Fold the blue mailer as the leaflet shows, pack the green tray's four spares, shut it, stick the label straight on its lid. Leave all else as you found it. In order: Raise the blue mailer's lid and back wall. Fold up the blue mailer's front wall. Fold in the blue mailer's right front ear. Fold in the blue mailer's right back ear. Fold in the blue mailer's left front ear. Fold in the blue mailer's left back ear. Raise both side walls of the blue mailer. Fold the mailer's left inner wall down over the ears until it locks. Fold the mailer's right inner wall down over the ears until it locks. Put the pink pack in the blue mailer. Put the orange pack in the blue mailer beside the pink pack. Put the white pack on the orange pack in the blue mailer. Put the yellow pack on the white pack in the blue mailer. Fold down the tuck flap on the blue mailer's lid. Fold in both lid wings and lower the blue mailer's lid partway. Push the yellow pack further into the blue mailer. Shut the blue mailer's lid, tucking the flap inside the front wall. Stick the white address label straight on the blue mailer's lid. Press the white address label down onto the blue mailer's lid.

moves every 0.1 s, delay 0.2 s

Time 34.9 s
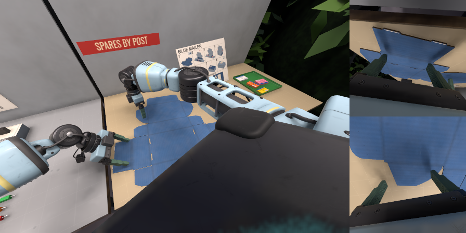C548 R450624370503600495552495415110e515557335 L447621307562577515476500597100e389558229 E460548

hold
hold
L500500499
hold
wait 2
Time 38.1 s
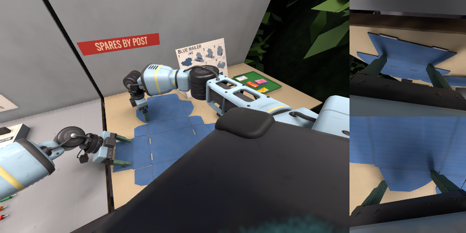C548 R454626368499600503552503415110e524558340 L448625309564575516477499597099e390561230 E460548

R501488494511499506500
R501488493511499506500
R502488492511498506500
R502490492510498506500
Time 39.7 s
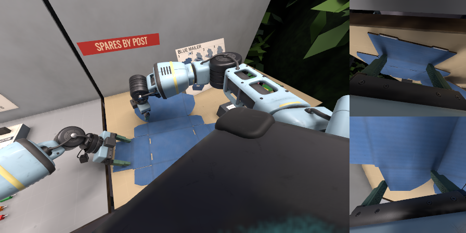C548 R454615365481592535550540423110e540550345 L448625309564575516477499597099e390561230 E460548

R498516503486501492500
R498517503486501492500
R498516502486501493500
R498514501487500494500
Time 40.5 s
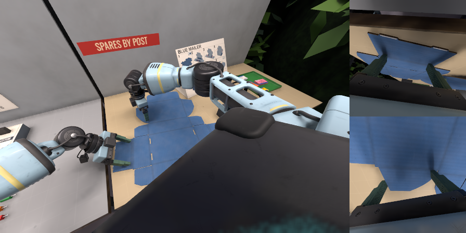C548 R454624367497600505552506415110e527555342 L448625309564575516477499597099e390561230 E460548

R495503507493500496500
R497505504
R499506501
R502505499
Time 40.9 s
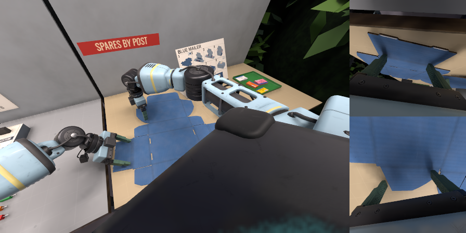C548 R452626369502600496552496414110e518557338 L448625309564575516477499597099e390561230 E460548

R503503497
R502501498499500500500
R500499500
R499493500
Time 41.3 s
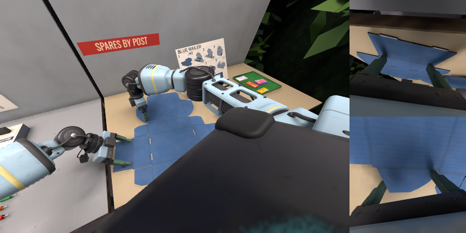C548 R453627367502600497552496414110e520558339 L448625309564575516477499597099e390561230 E460548

R500487499
R500481497
R501476495500501499500
R501469491500502499500
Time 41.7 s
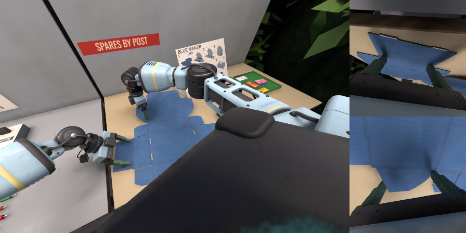C548 R453622367502600496552496414110e521556339 L448625309564575516477499597099e390561230 E460548

R502463487499503500500
R503457480499503500500
R504455473499504500500e514474505
R505456465499506500500 Le503502504
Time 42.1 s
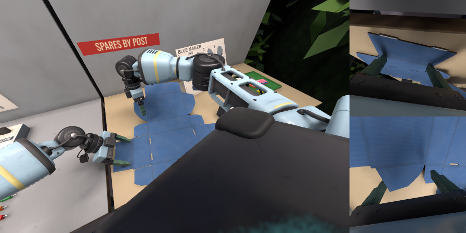C548 R454604360502600496548496412110e527546342 L448625309564575516477499597099e390561230 E460548

R507459458499508500500
R508466453499508499500
R508473449499510499500
R504482447499518501500
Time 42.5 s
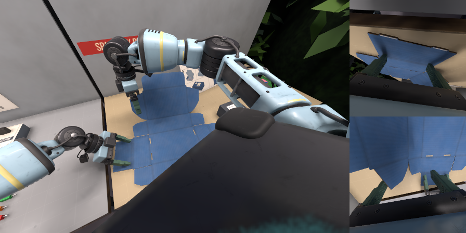C548 R457586342501600497539496408110e532536343 L448625309564575516477499597099e390560231 E460548

R501489445498525503500
R504496447496518501500
R509500449492507499500e498497499
R512504452488501497500
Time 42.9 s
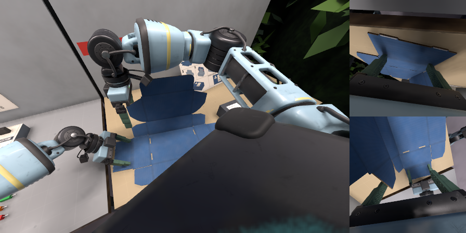C548 R459580321498600496514497401110e533533343 L448625309564575516477499597099e390560231 E460548

R512508454485499496500
R511515457483499496500
R510520460483500496500
R509525465485500496500
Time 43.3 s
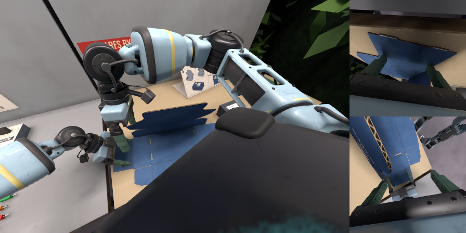C548 R464583297502597477512476404110e532536343 L448625309564575516477499597099e390560231 E460548

R507528470488499497500
R506529476491500498500
R504526482495500499500
R502519490
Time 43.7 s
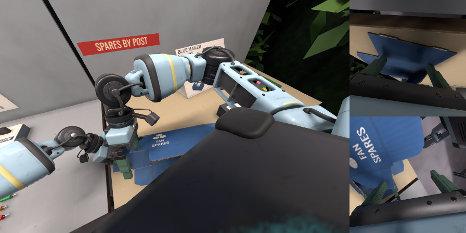C548 R468594283506591460511460409110e530547343 L448625309564575516477499597099e390560231 E460548

R501511495
R500505499
hold
hold
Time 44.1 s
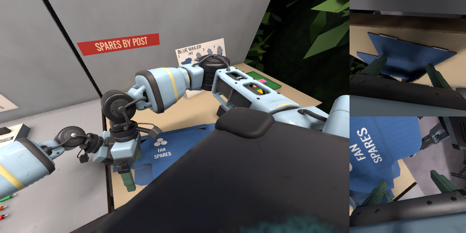C548 R468599280507591459511459410110e530550343 L448625309564575516477499597099e390560231 E460548

R498491508
R496481516501500500500e503484502
R493475525506501501500
R491474531510501502500
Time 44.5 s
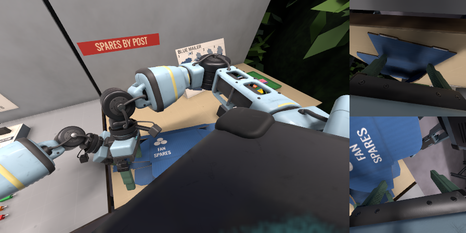C548 R468596281507591459511459410110e530549343 L448625309564575516477499597099e390560231 E460548

R489474538513500503500
R488478544514500504500
R487483548514501504500
R486487552514501504500
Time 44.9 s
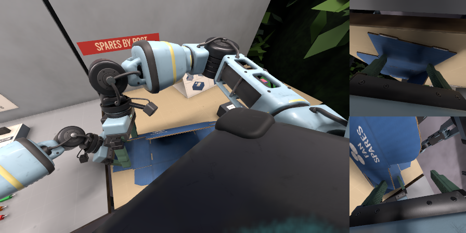C548 R464584297502597477512477404110e532536343 L448624309564575516477499597099e390560231 E460548

R486492553512500503500
R486495553509500502500
R487496550505500501500e501494499
R488495544
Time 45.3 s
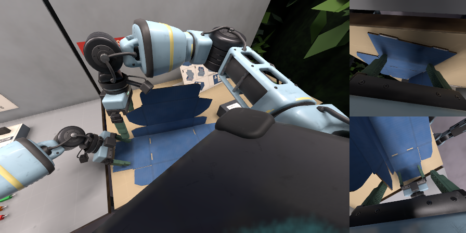C548 R460579316498600493512493401110e533533343 L448624309564575516477499597099e390560231 E460548

R491490533501500500500
R497487522
R517484504502500499500
R536488487504499498500 L499514500
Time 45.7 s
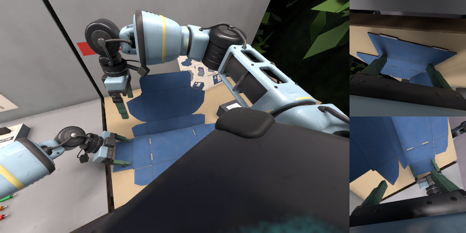C548 R456576332498600496512496401110e532531343 L448625309564575516477499597099e390560231 E460548

R533503474504493499500 L491501498
R519521468503487500500 L481487496499500502500
R507534462502483500500 L472476494501507504500
R503541457502480500500 L470473492503517507500
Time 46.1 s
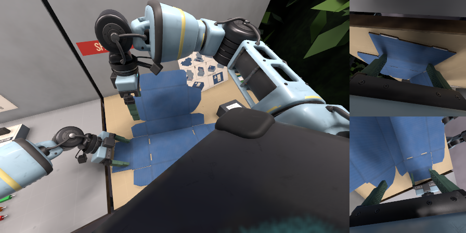C548 R467574324499600501519501402110e540528343 L445624307563576515477500597100e389560229 E460548

R502546456501479500500e482517499 L472480491505530512500
R501546458501480500500 L474487491507540515500
R501545458501481501500 L473490492508544516500
R501542460501482501500 L469490492509545516500e510479514
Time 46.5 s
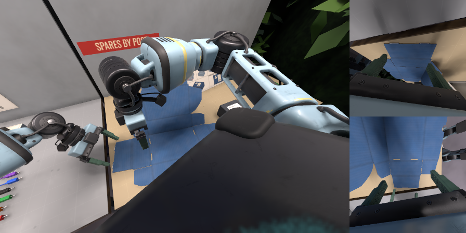C548 R469593304498600504549505413110e534537343 L432613304552585498519491598100e389551231 E460548

R500526475501488501500 L468490492508545517500
R500510491 L467490493508545517500
R501502499 L468491494508545517500
L470490495508542516500
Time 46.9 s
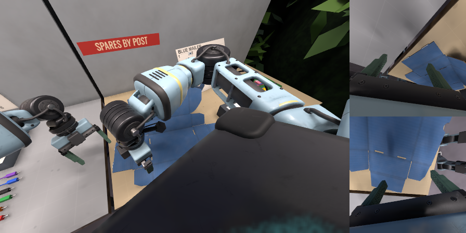C548 R469605293496600505564507424110e527543342 L419609301522596485577492563100e392543235 E460548

L481494497505527510500
L493499499
hold
hold
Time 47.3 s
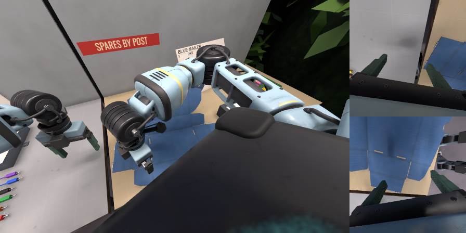C548 R469605293496600505564507424110e528543342 L410606299501599488596502527100e391538233 E460548

hold
hold
hold
L501501500
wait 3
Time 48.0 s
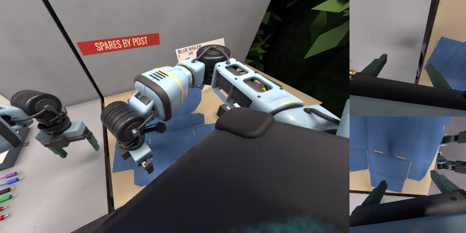C548 R469605293496600505564507423110e528543342 L410606299501599488596503527100e391538232 E460548

B499500496
B496498485
B492496470
B488495455
B485494443
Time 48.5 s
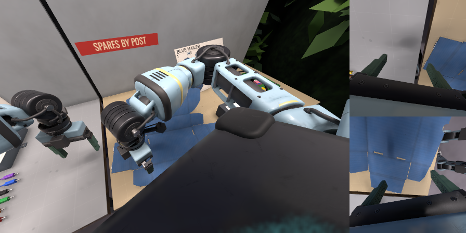C548 R469605293496600505564506423110e531543341 L411606299501599488596502527100e393538234 E460548

L501500499 B482493434
B481493430
B482493431
B483493434
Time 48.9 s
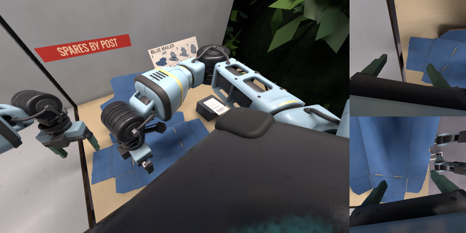C548 R469605293496600505564507423110e528543342 L410606299501599487596502527100e391538232 E460548

B485494442
B487495453
B491497467
B496498484
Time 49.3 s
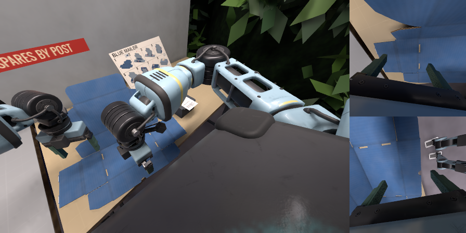C548 R469605293495600505564507423110e527543342 L410606299501599487596503527100e391538232 E460548

hold
hold
hold
hold
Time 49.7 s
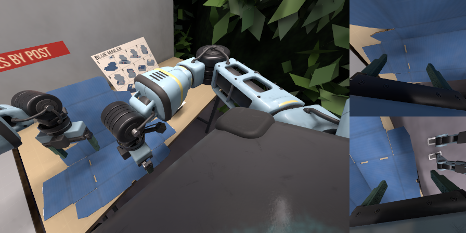C548 R469605293495600505564507423110e528543342 L410606299501599488596503527100e391538233 E460548

R500503499500500500465 L502502500500500500510
R497519498501501501500 L506517504
R495536496 L512532508500501500500
R494544494501501501500 L516539509500502500500
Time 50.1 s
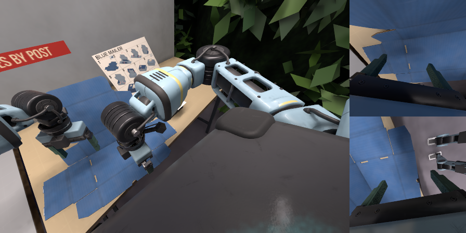C548 R468607293495600505564507423110e527545342 L411607299501599488596502527110e391540234 E460548

R494541494502502502500 L515536509
R497525496 L509523505
hold
hold
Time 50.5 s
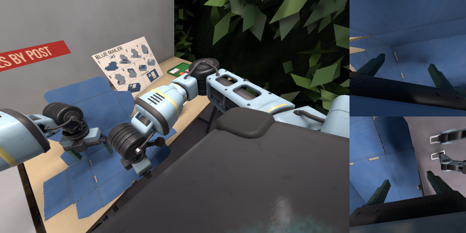C548 R466623291494600507562509422086e523554340 L416621303501599487597502526110e395547238 E460548

L501500500500501500500
hold
L500500500
hold
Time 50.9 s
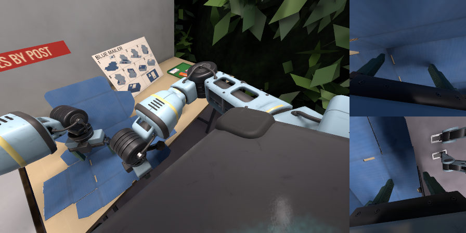C548 R466625291494599508562510422075e523555339 L417623303501599488597503525110e396548239 E460548

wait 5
L499499500
hold
L500500500
hold
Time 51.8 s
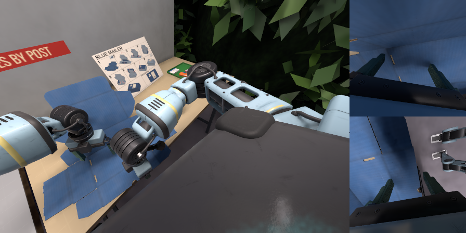C548 R466625291494599508562510422075e523555339 L417623303501599488597503525110e396548239 E460548

R500502500 L500502500
R500510500 L500509500
R499518501 L501516499
R499513501 L501512499
R500506500 L500508499
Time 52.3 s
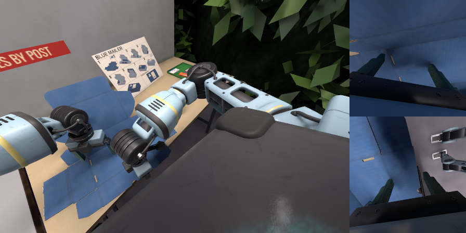C548 R466626291494600508562510422075e523556339 L417625303501599488597503525110e396549239 E460548

hold
hold
R498503502 L500512499
R496501504 L500516499
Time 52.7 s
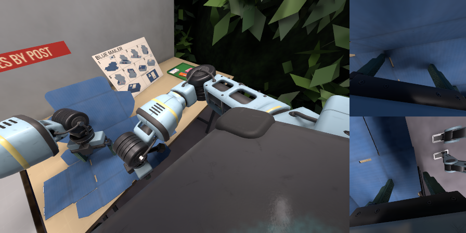C548 R466629291493599509561512422075e522558339 L417626304502599489597501525109e396550239 E460548

R494500507
R494501508e500496501 L500516499
R494501508
R496501506
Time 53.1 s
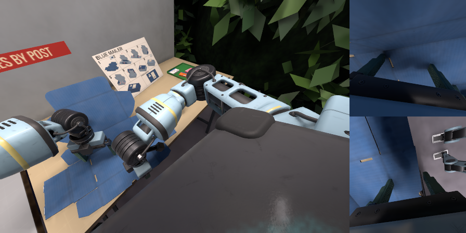C548 R465628293493599508562511422075e522557340 L417627304503599490597500525109e395551239 E460548

hold
R497501505
hold
hold
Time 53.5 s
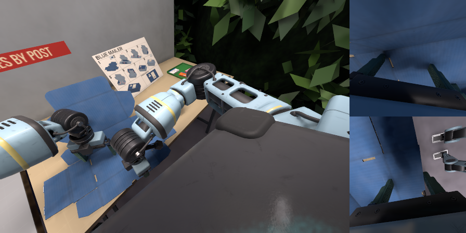C548 R464628294494600508562510422075e522556340 L417626304503599490597500525109e395551239 E460548

R496501506
R495500507499500499500
R495499507498500498500
R495498507496500497500
R495496507494501496500
R495495507493501495500
